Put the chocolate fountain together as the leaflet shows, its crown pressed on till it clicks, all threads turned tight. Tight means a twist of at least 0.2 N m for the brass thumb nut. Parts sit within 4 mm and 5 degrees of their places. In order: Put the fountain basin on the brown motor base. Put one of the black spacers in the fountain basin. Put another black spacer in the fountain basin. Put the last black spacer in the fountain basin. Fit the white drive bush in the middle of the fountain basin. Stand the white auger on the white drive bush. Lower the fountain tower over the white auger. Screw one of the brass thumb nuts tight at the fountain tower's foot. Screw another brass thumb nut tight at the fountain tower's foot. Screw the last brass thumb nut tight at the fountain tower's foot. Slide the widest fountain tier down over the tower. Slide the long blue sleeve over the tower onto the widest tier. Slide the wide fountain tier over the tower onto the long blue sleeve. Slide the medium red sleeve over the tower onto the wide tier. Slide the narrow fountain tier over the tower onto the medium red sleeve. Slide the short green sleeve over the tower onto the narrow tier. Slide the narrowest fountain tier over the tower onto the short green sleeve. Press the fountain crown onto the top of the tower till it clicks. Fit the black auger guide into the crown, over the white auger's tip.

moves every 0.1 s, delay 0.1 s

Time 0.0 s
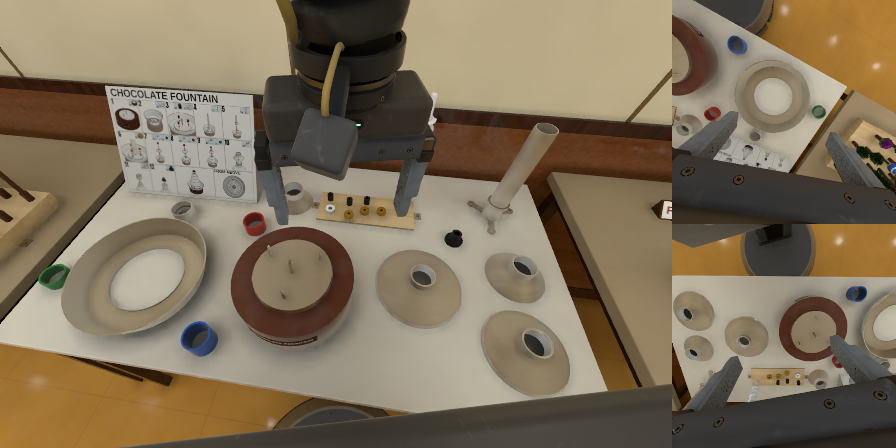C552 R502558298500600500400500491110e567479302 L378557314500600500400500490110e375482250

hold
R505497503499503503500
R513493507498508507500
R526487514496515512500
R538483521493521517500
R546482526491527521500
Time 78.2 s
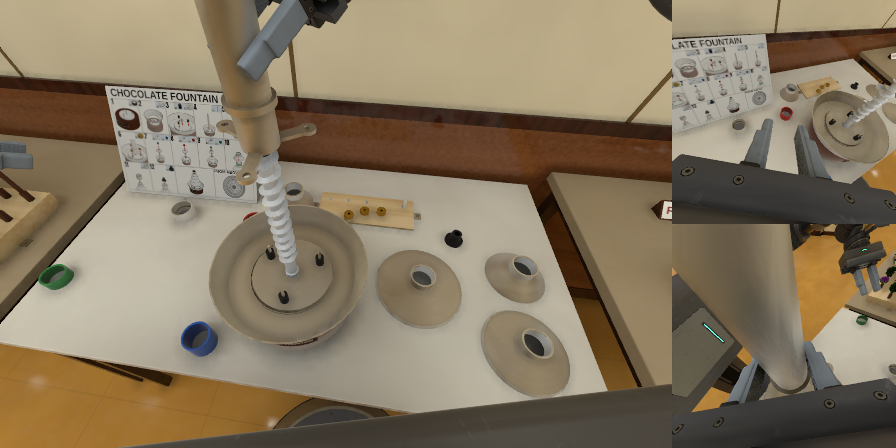C552 R476531321438554442432500573046e580508325 L390566333556557560573500432028e341549233

R501503499
R501504499
R501504499
R501504500
R501504500
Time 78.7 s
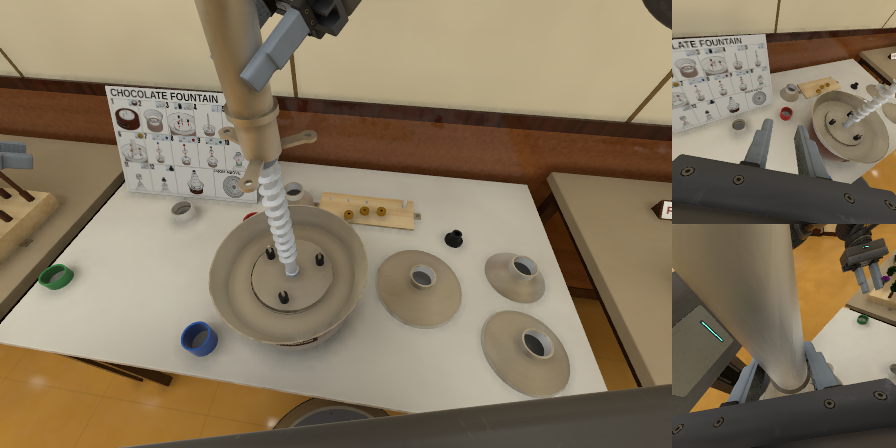C552 R476533321438553442432500573046e581509325 L390566333556557560573500432028e341549233

R501504500
R500504499
R500504499
R500504499
R501504500
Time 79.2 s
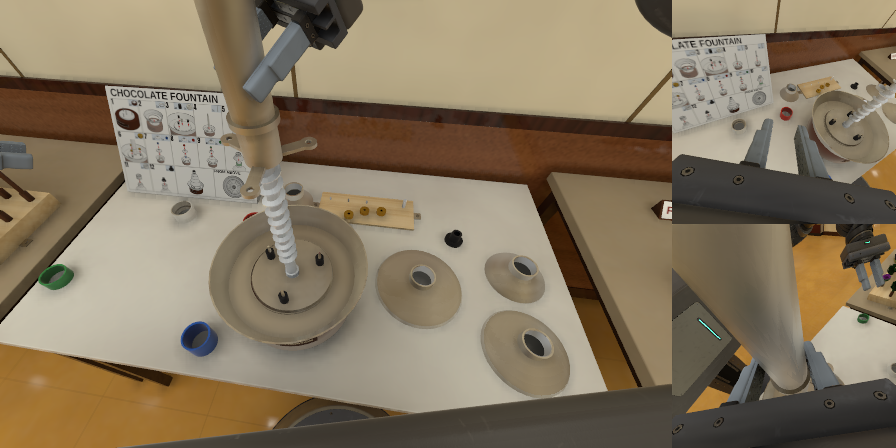C552 R476536321438553442432500573046e581510326 L390566333556557560573500432028e341549233

R501504500
R501503500
hold
hold
hold
R500510500
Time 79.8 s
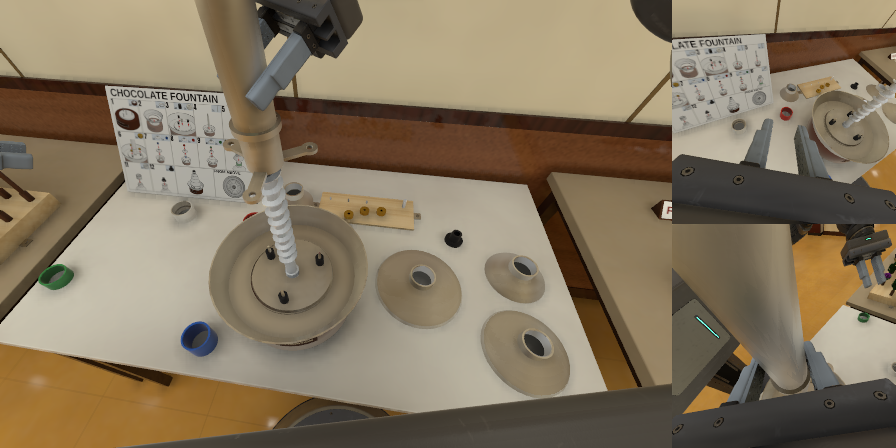C552 R476538321438553442432500573046e581511326 L390566333556557560573500432028e341549233

R500523500
R501535500
R501538500
R501540499e503517506
R501541499e502517506
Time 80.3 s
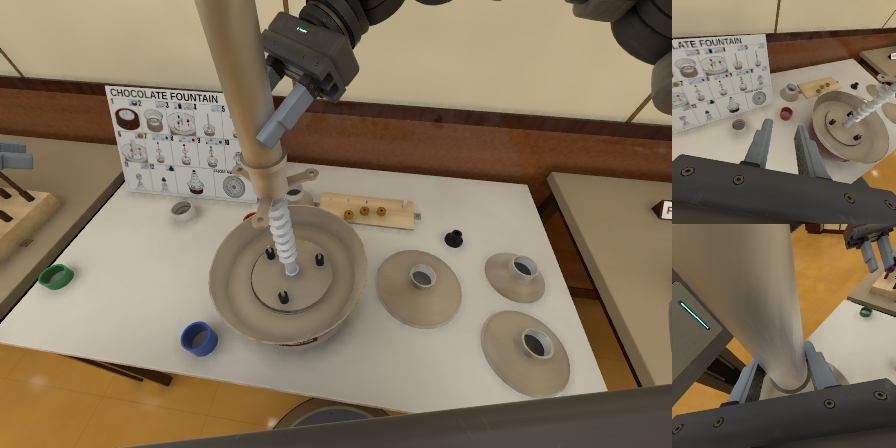C552 R476553321438553442432500573046e582519329 L390566333556557560573500432028e341549233

R501541499e501517506
R501541500
R501541500
R501541500
R500541499
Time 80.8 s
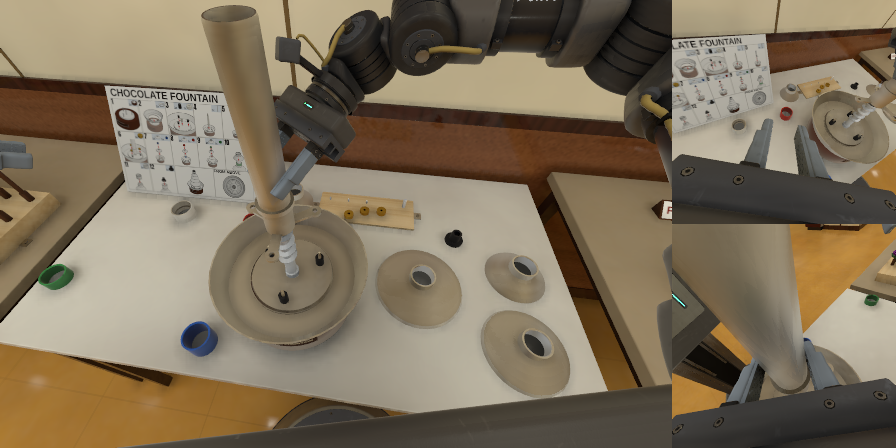C552 R476572321438553442432500573046e582526332 L390566333556557560573500432028e341549233

R500541499
R500540499
R501539500
R501534500
R501526500
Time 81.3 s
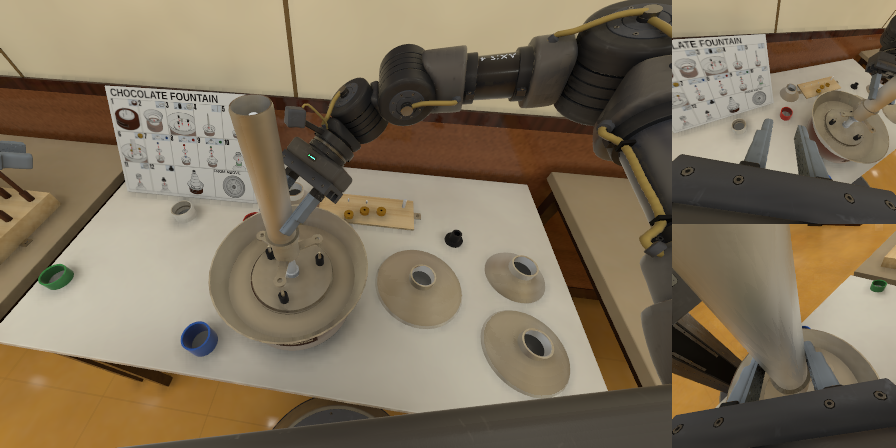C552 R476592321438553442432500573046e580536334 L390566333556557560573500432028e341549233

R500514500
hold
hold
hold
R501499500500501501500
R501499500500503501500
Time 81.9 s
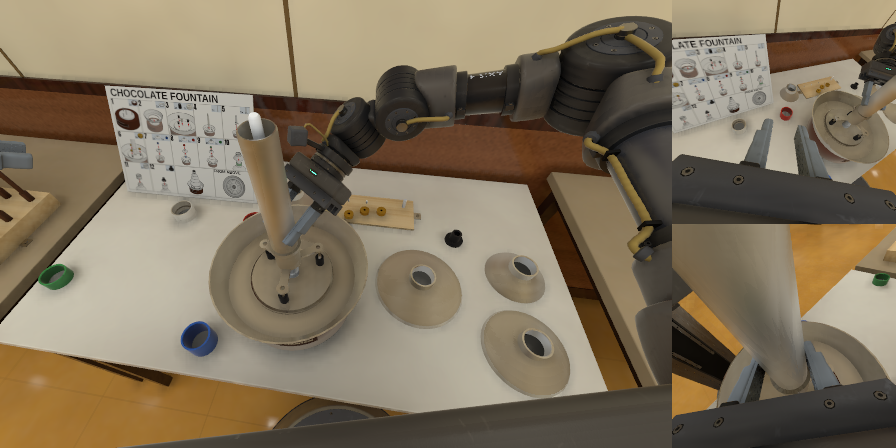C552 R476597321438553442432500573046e579540335 L390566333556557560573500432028e341549233

R501500501500505500500
R501500501500505500500
R501501500500504500500
R500503500
R500504500
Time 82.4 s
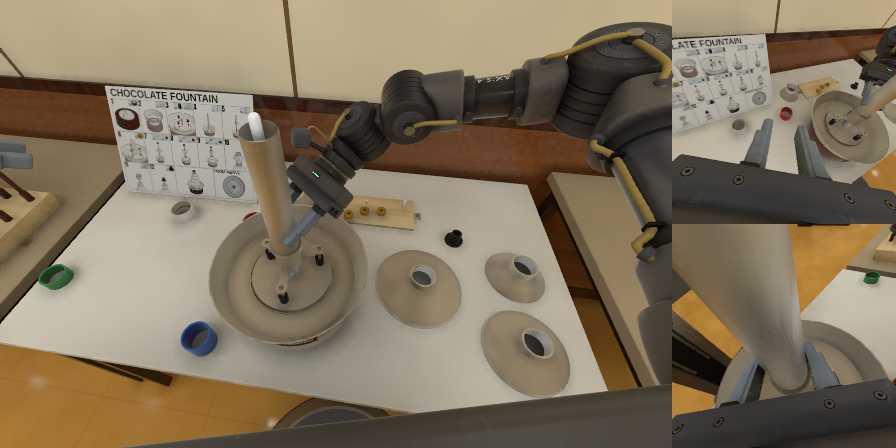C552 R476598321434553447437500577046e582542335 L390566333556557560573500432028e341549233

R500505500
R501504500
R501504499
R501504499
R500505499
